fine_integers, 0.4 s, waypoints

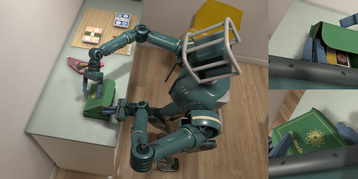R 578 20 117, 4 71 -71, 74 -49 -45, 110. L 487 113 104, 91 -5 -42, -5 -100 3, 7. Camera 382 624 1103, -3 -55 -83, -99 -8 9
57776,1962,11678,-22008,-9642,-4439,10981,48659,11318,10432,26087,-404,16651,715

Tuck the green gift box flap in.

57789,1942,11642,-22022,-9664,-4458,10979,43378,9093,12620,27466,-508,14549,22
